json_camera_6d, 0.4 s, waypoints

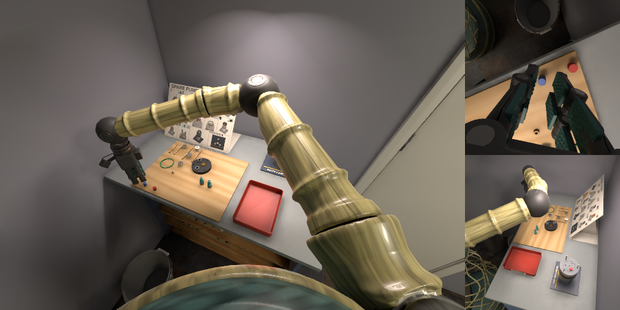R -390 89 732, 1 74 68, -43 -61 67, 22. Base. Head -13 43. Camera 1522, 0 -73 -68
{"arm": {"position": [-0.390, 0.089, 0.732], "rotation": [-0.902, 0.298, -0.313, -0.432, -0.606, 0.668], "gripper": 0.022}, "base": [0.000, 0.000, 0.000], "head": [-0.227, 0.748]}

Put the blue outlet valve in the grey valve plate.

{"arm": {"position": [-0.396, 0.119, 0.759], "rotation": [-0.902, 0.295, -0.316, -0.433, -0.609, 0.665], "gripper": 0.022}, "base": [0.000, 0.000, 0.000], "head": [-0.226, 0.748]}
